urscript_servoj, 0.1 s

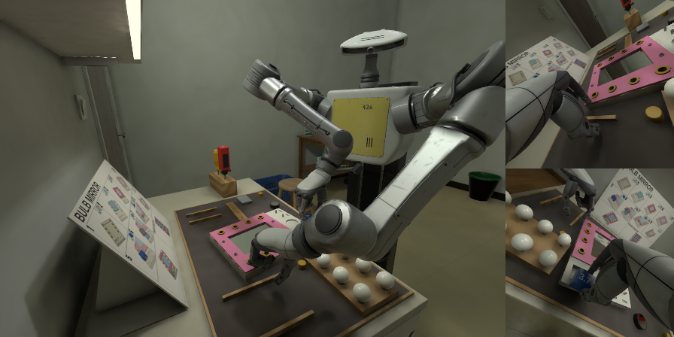R joints 109 17 -104 109 -113 79 -45, 474 58 64, 0 0 -100, 97 -25 0, 18, tips 15 27 134, 16 73 135, 7 49 68, -11 46 60. L joints 95 46 -134 83 41 31 50, 714 120 49, 7 -25 -97, -27 93 -26, 27, tips 14 -21 134, 16 -81 135, 7 -47 81, -11 -43 71. Torso joints 685. Base. Camera 1000 444 426, -59 -75 -29, -77 63 -5
servoj([1.9003, 0.3007, -1.8111, 1.9045, -1.9743, 1.3703, -0.7884]) # right
rq_move(211) # right
set_thumb([0.015, 0.027, 0.134]) # right
set_index([0.016, 0.073, 0.135]) # right
set_middle([0.007, 0.049, 0.068]) # right
set_ring([-0.011, 0.046, 0.060]) # right
servoj([1.6534, 0.8099, -2.3405, 1.4440, 0.7208, 0.5421, 0.8744]) # left
rq_move(188) # left
set_thumb([0.014, -0.021, 0.134]) # left
set_index([0.016, -0.081, 0.135]) # left
set_middle([0.007, -0.047, 0.081]) # left
set_ring([-0.011, -0.043, 0.071]) # left
set_torso([0.685])
set_base([0.000, 0.000, 0.0000])

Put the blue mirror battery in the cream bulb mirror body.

servoj([1.9005, 0.3016, -1.8112, 1.9049, -1.9741, 1.3701, -0.7891]) # right
rq_move(248) # right
set_thumb([0.016, 0.042, 0.130]) # right
set_index([0.018, 0.058, 0.131]) # right
set_middle([0.007, 0.048, 0.068]) # right
set_ring([-0.011, 0.046, 0.061]) # right
set_thumb([0.013, -0.021, 0.134]) # left
set_index([0.016, -0.082, 0.135]) # left
set_middle([0.006, -0.047, 0.080]) # left
set_ring([-0.011, -0.043, 0.072]) # left
set_base([0.000, 0.000, -0.0002])
